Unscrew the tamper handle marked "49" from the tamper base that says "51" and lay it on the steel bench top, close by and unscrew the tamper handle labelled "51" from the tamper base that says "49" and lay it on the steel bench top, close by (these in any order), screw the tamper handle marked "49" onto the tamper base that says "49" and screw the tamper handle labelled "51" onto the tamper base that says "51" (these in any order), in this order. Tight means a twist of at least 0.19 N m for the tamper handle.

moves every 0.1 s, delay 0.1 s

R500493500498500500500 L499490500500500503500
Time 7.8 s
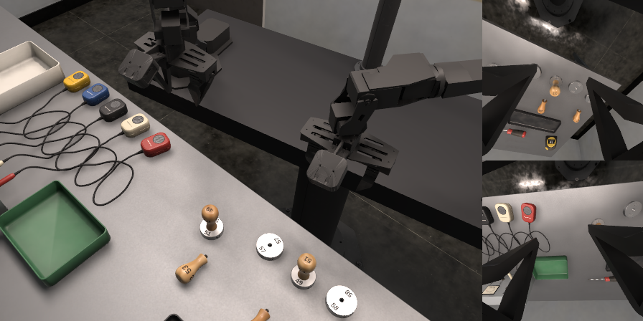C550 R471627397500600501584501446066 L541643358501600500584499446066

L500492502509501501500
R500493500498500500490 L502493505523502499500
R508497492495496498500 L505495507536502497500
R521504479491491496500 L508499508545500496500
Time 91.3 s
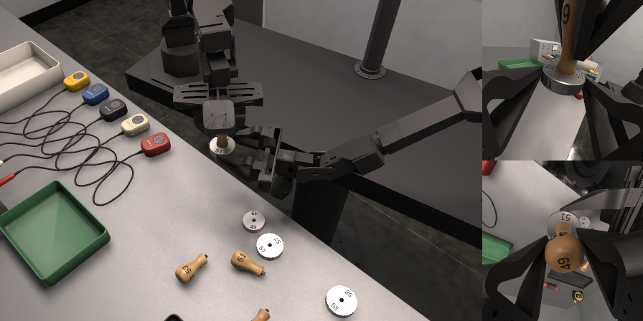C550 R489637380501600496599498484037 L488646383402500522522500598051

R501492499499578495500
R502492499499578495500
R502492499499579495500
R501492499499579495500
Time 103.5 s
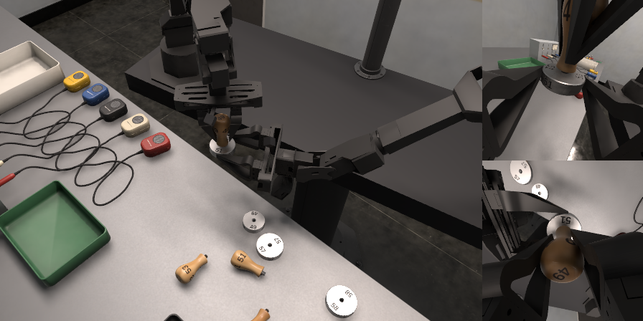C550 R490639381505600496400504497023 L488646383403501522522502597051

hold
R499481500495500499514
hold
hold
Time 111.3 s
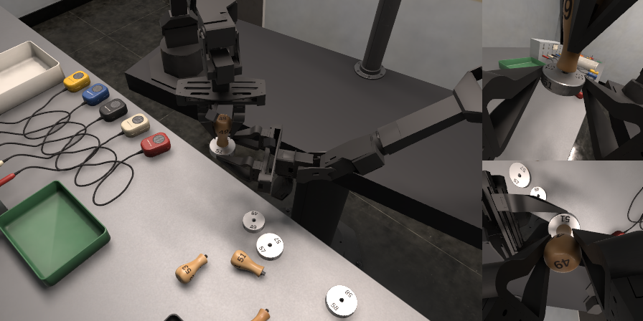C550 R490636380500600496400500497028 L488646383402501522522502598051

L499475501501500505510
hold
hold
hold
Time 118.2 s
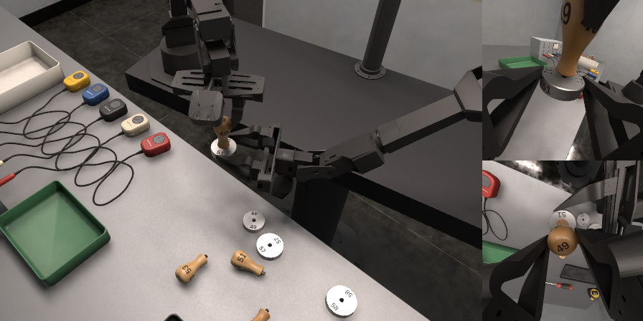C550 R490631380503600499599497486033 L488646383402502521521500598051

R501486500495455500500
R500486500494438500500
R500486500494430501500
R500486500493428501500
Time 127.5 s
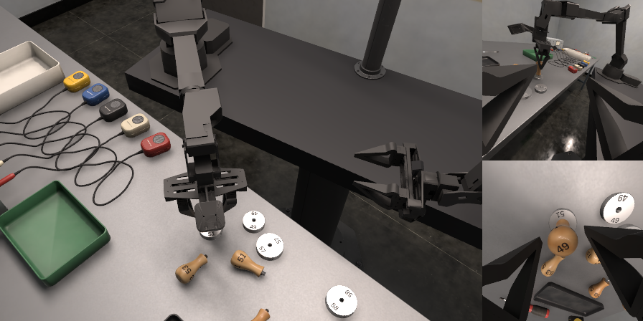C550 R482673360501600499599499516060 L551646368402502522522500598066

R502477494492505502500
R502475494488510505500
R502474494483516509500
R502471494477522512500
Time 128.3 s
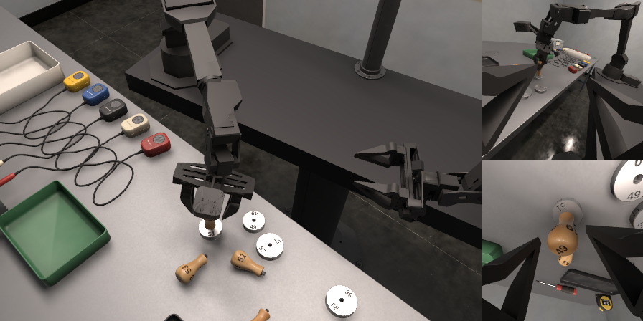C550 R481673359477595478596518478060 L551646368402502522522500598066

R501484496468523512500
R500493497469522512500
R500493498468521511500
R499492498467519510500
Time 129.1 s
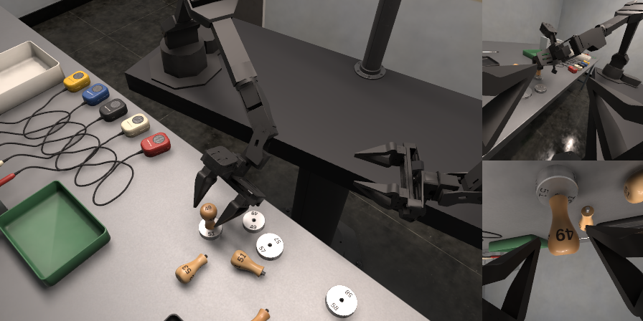C550 R480673359440561448567503426060 L551646368402502522522500598066

hold
hold
R500496500499500501460
R500496500499500501460
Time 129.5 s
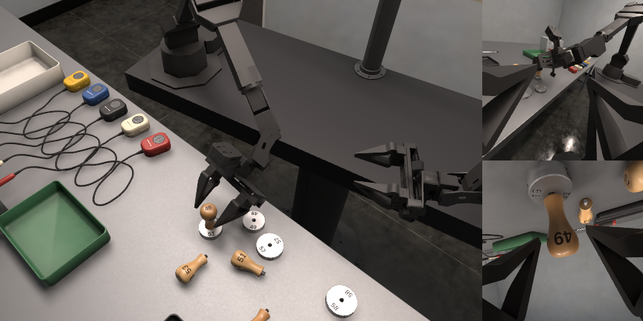C550 R480673358438556445566499425055 L551646368402502522522500598066

R501496500499500501461
hold
R501494499499500500500
R502480496497500499500
R504464492495500497500
R505457492494500497500
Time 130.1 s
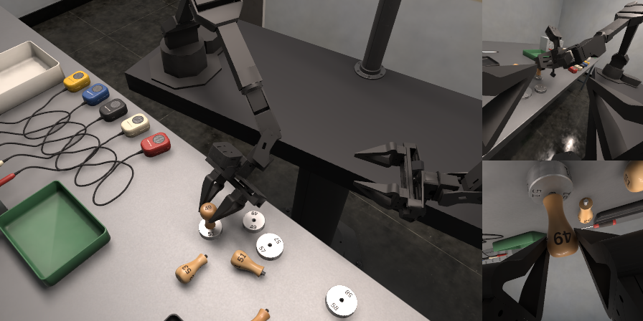C550 R480673359437555445566499424032 L551646368402502522522500598066

R505452492
R504454493
hold
R503467495494500497500
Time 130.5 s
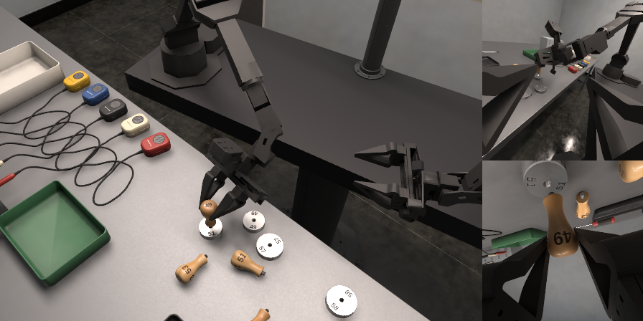C550 R480668358438556445566499424032 L551646368402502522522500598066

hold
R503470495495500496500
R500470495497499493500
R497471496501499488500
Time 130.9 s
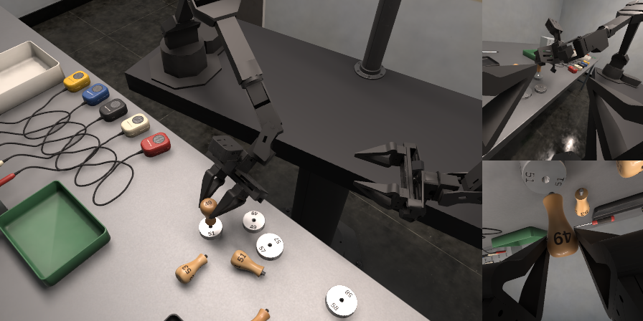C550 R480668358438556446565499424032 L551646368402502522522500598066

R491473497508499480500
R486477499514499474500
R482479501517499469500
R480482502518500467500
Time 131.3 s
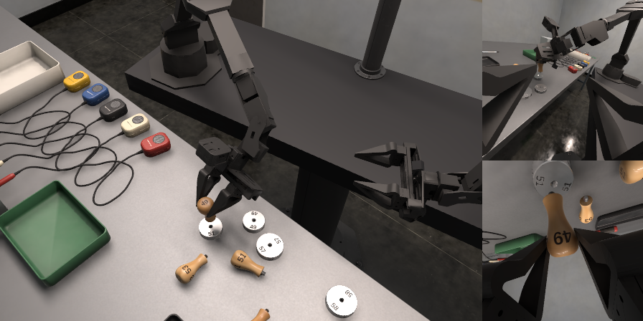C550 R478669360449574456567501425032 L551646368402502522522500598066

R480491504520501467500
R480501505522502468500
R480503506523502468500
R480507507524501468500
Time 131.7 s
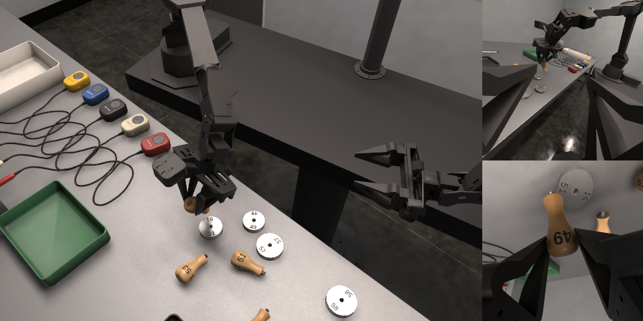C550 R471671363478595478567498426032 L551646368402502522522500598066

R482510508525501467500
R485509508525501467500
R489509506524501468500
R493509504521500471500
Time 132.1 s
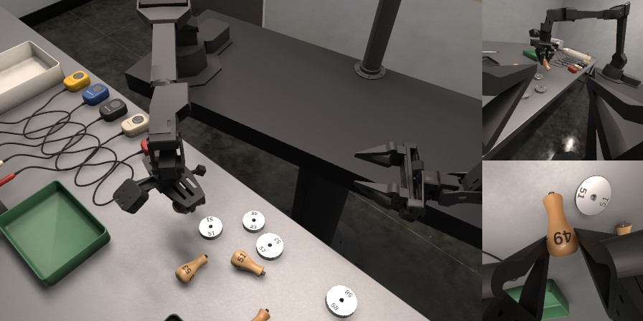C550 R466676366511599506566497425032 L551646368402502522522500598066

R496510502516500478500
R499510500511500484500
R500513500506501491500
R501516500503501495500
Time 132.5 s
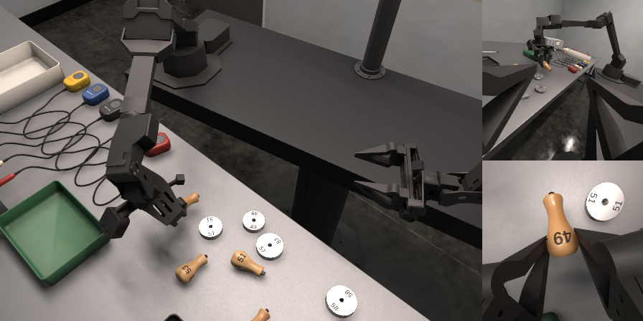C550 R465681368533591524565497424032 L551646368402502522522500598066

R501514500
R501511499
R500506499499500500500
hold
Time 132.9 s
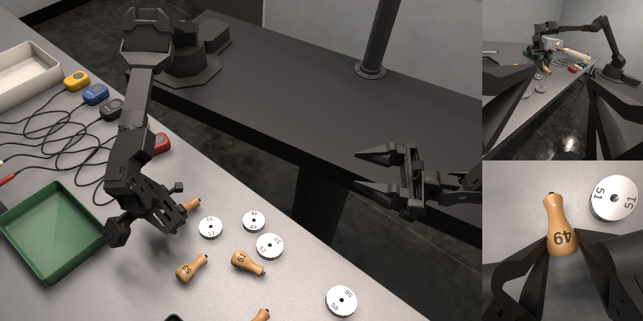C550 R465687369536590526564497424032 L551646368402502522522500598066

hold
hold
R501489495497500500510
R502482493496500500508
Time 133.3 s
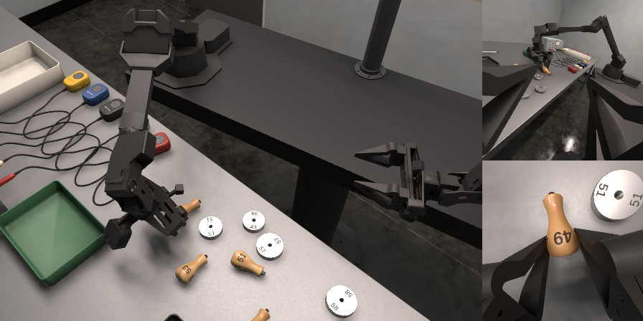C550 R465688369536590527564497424032 L551646368402502522522500598066

R502481492
R501480492496500500514
R498479491497500500500
R494475490497501500500
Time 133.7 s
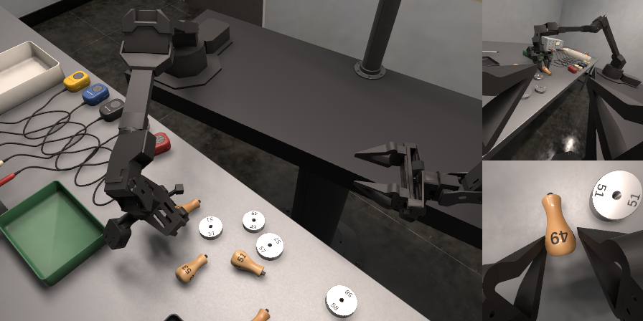C550 R465687368536590526564497424056 L551646368402502522522500598066

R492458487495504500500
R492445483493509501500
R502441474492521502500
R517441464490532502500
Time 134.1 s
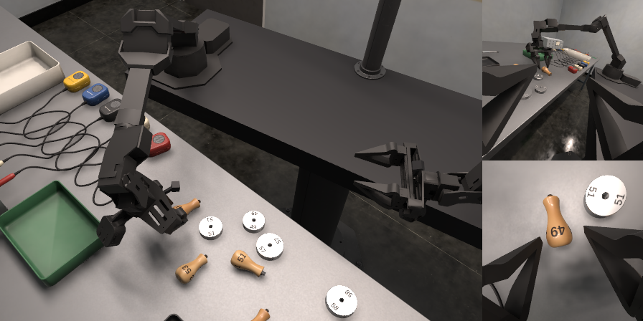C550 R464681366536590525560497420056 L551646368402502522522500598066

R534456457492542502500
R549474453495547501500
R556479452496549498500
R558480451496549496500
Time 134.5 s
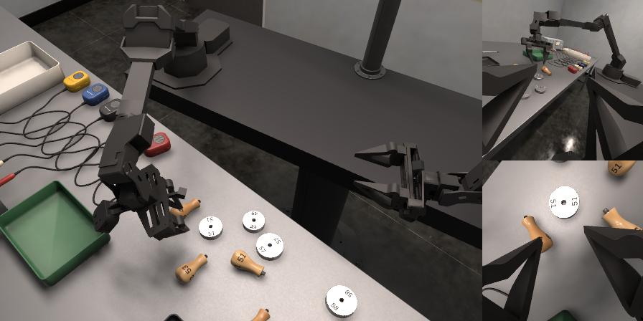C550 R470675357539592509526498403056 L551646368402502522522500598066

R556486454497547493500
R551490458497543492500
R540493468497531493500
R527495479496519495500
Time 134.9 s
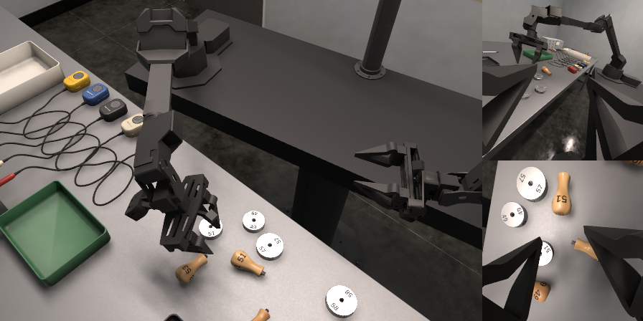C550 R488673342542589484468498405056 L551646368402502522522500598066

hold
hold
R503494496498502499500
R503493497
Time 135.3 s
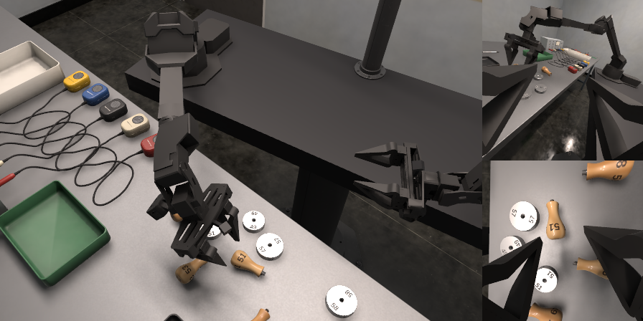C550 R493673339542588478458497409056 L551646368402502522522500598066

hold
R503491498
R504481498496501499500
R505471499494502499500
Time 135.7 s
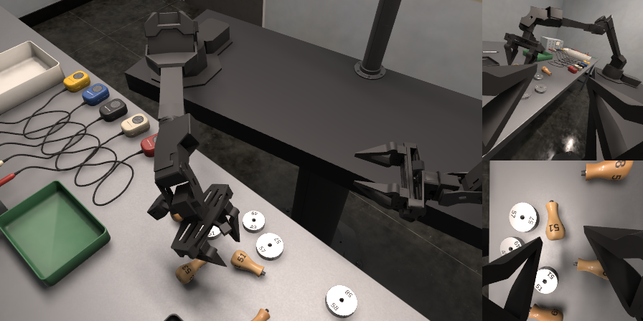C550 R493673339542588478457498410056 L551646368402502522522500598066

R507474502494504499500
R510477502494505499500
R511491499495505500500
R512508495497505500500
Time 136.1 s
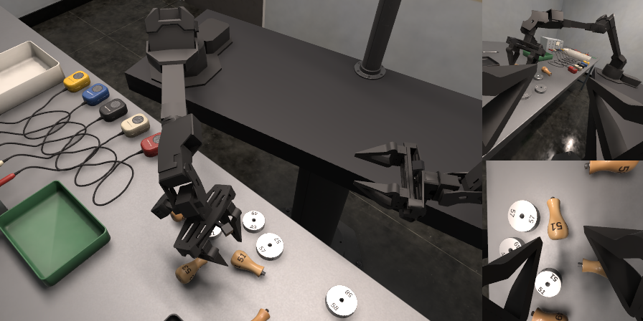C550 R494676340541588477453498412056 L551646368402502522522500598066

R512512492498503500500
R512516492
R510515493
R508506493
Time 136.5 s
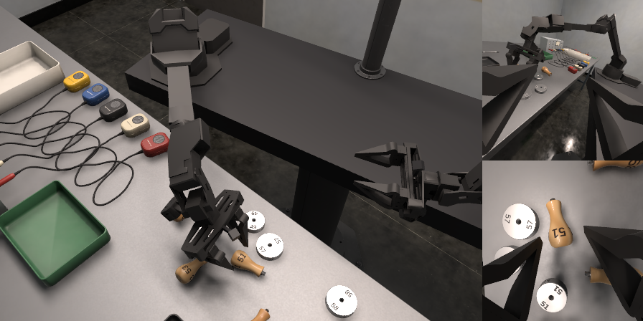C550 R497681340540588476451498413056 L551646368402502522522500598066

hold
R504494494
hold
hold
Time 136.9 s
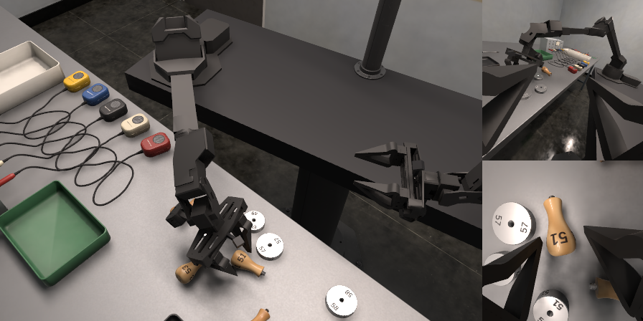C550 R498685339540589476451499413056 L551646368402502522522500598066

R503491495497501500460
R502490495497501500460
R502490495497501499460
R502490496498500499490
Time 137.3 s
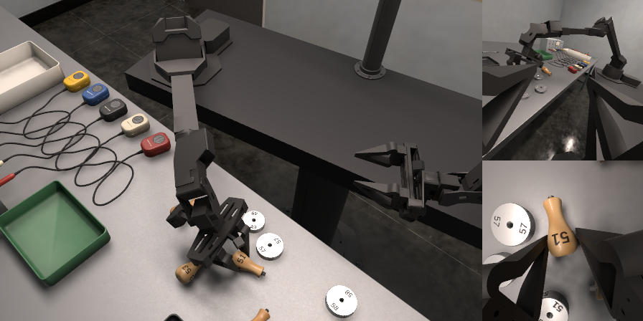C550 R498686339539588475450498413033 L551646368402502522522500598066

R502486496498500499490
R502465495496499499490
R502443493493498500500
R500434493488495506500
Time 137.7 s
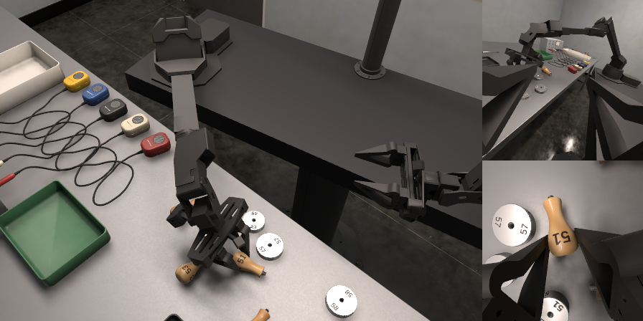C550 R498685339540589477451499413033 L551646368402502522522500598066

R499427493483491513500
R499420496477485522500
R498418502475481530500
R497415506475477536500
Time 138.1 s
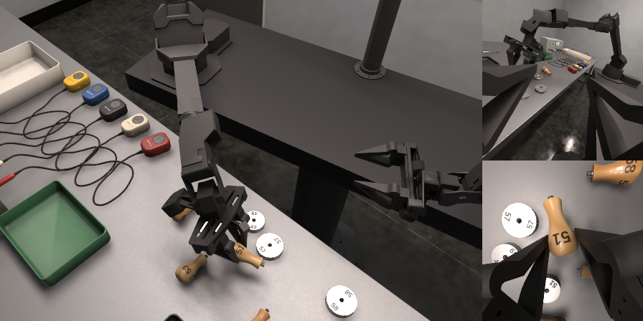C550 R497673339525592469464479409033 L551646368402502522522500598066

R496412508477476540500
R493418511480476541500
R489429516483478542500
R481444524486479542500
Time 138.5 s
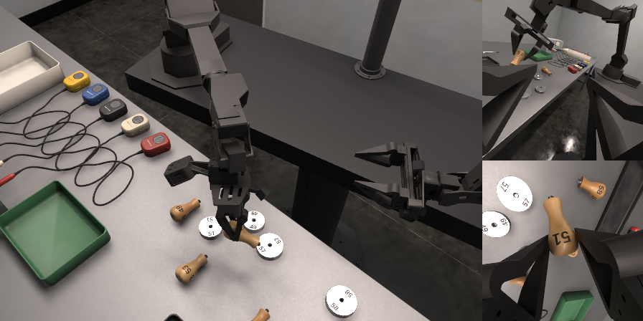C550 R494658343494590456503456410033 L551646368402502522522500598066

R475457531488480542500
R473468533491481540500
R475478532495483538500
R481495525499486536500
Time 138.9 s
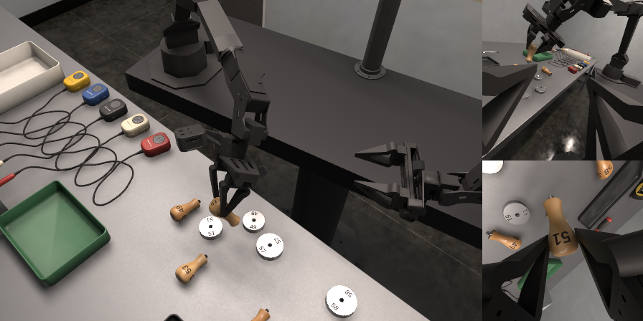C550 R486655353466579449540463416033 L551646368402502522522500598066

R487510518501487535500
R491519512503489535500
R492526508504490534500
R494528506505492529500
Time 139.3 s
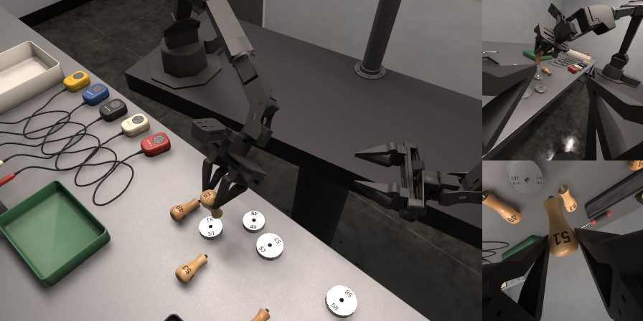C550 R482661358446564446560484422033 L551646368402502522522500598066

R496521504504494522500
R499513502
R502508500500497506500
hold
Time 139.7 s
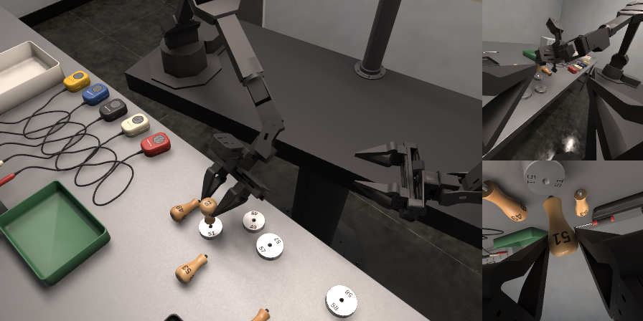C550 R481668359438556446565499424033 L551646368402502522522500598066

R502500499
hold
hold
R500492498496500498500
R498489498494500496500
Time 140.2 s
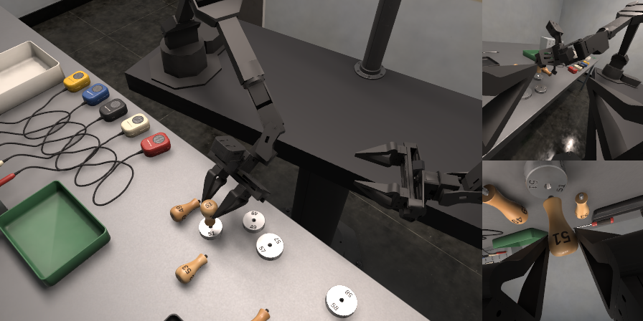C550 R481669359438556445566499425033 L551646368402502522522500598066

R498496499
R498502499497500498500
R498500499
hold
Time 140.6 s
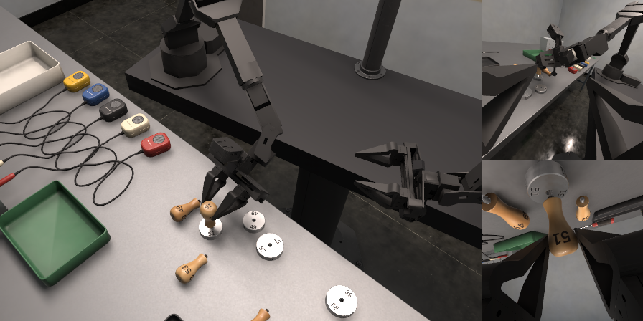C550 R481671359439556444565496424033 L551646368402502522522500598066

hold
R499498498
hold
R500498499
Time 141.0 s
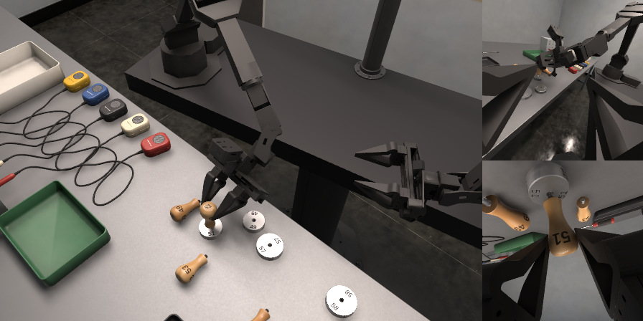C550 R481672359439556444565496424033 L551646368402502522522500598066

hold
R501499499
R501500499
R501501500
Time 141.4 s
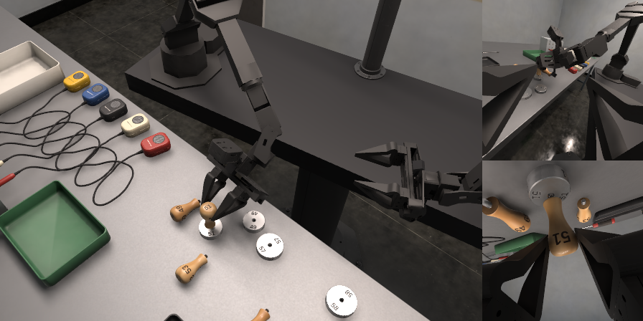C550 R481672359439556444565495424033 L551645368402502522522500598066

R501501500499499499500
hold
hold
R501500500
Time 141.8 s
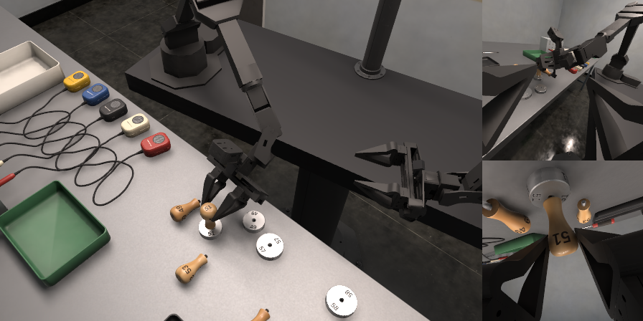C550 R481673359439555443566495425033 L551645368402502522522500598066

R501500500500500499523
R502495499499500499500
R502486497497500499500
R502482496
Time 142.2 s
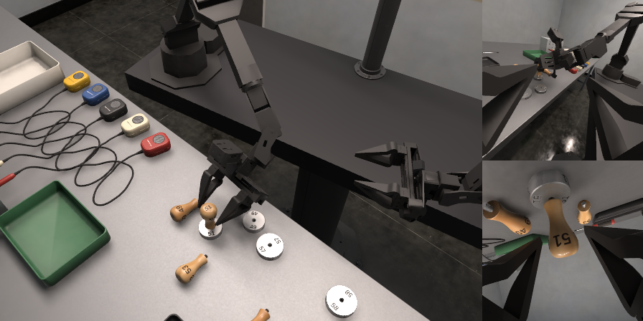C550 R481673360439556444565495425056 L551645368402502522522500598066

R502481496
R502478494501496499500
R503472492509490498500
R504469491518484497500
R504465490524478496500
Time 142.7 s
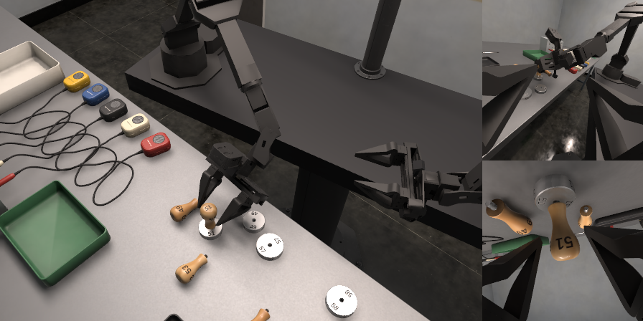C550 R481674360443562447572507431056 L551645368402501522522500598066

R504465492528474495500
R502468493529471495500
R502476495530470493500
R501487496530469492500
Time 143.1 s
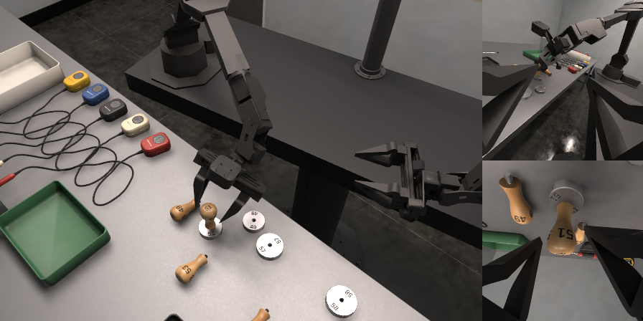C550 R482673360459582460589527463056 L551645368402501522522500598066

R501491497529467491500
R501492497528465489500
R502494497527463487500
R502493497525463485500
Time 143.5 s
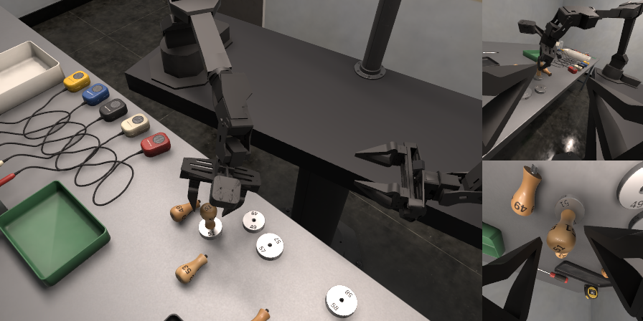C550 R482672360479595478597523509056 L551645368402501522522500598066

R502491497521465484500
R501491497516470485500
R500492497510478488500
hold
